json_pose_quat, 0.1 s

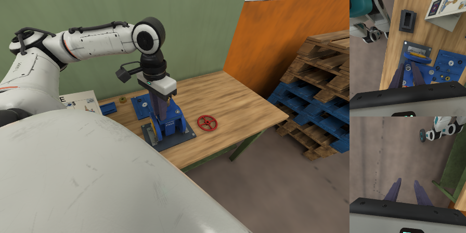R 382 -588 1128, 0 0 -100, 40 92 0, 45. L 327 291 994, 0 0 -100, 5 100 0, 26. Base. Head 40 49. Camera 130 50 1330, 50 43 -75, 64 -76 0
{"right": {"position": [0.382, -0.588, 1.128], "rotation": [0.002, 0.205, 0.979, 0.000], "gripper": 0.045}, "left": {"position": [0.327, 0.291, 0.994], "rotation": [0.002, -0.026, -1.000, -0.002], "gripper": 0.026}, "base": [0.000, 0.000, 0.000], "head": [0.700, 0.850]}

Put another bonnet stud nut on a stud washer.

{"left": {"position": [0.329, 0.292, 0.994], "rotation": [0.002, -0.025, -1.000, -0.002]}}
